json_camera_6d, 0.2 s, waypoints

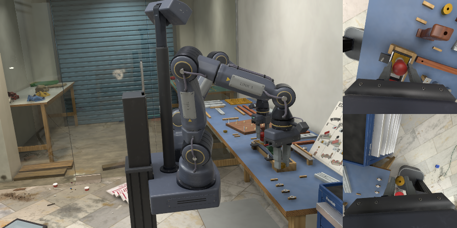R 356 160 1048, 7 97 24, -89 17 -42, 25. L 488 114 1741, 6 97 24, 92 -15 35, 42. Base. Camera 1499, -6 -97 -24
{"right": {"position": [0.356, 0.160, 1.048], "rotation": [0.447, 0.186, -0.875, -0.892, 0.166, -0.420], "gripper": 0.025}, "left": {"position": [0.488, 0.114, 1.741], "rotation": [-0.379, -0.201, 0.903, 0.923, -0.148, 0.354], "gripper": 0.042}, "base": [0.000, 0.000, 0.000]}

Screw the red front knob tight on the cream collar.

{"right": {"position": [0.356, 0.160, 1.048], "rotation": [0.447, 0.185, -0.875, -0.892, 0.167, -0.420], "gripper": 0.000}, "left": {"position": [0.489, 0.115, 1.741], "rotation": [-0.084, -0.235, 0.968, 0.994, -0.081, 0.067], "gripper": 0.035}, "base": [0.000, 0.000, 0.000]}
